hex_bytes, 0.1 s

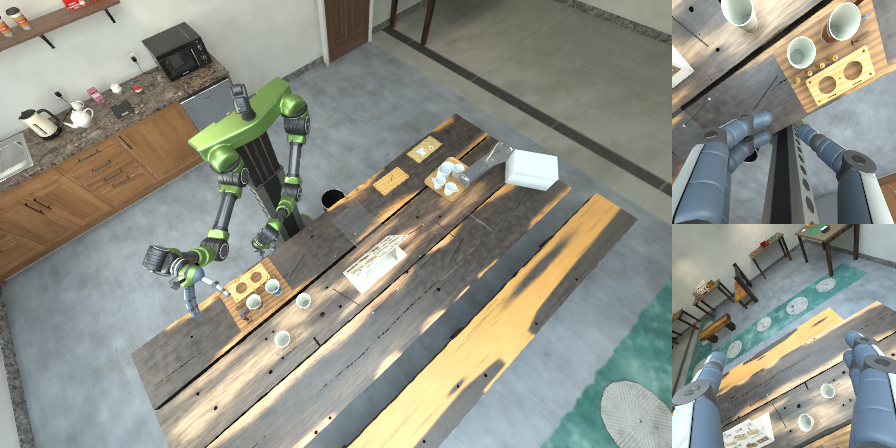R -494 951 199, 49 51 -70, -87 37 -34, 126, tips 0 -75 146, 12 74 147, -12 74 147. L -471 1419 573, 0 100 0, -100 0 -5, 28, tips 0 23 145, 12 -22 147, -12 -22 147. Base. Camera 1850, -6 89 46, 100 6 0

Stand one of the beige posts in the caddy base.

800800800800800800000800800800800800800800800800800800800800800800C7480080080080080080080080080085E7D0786
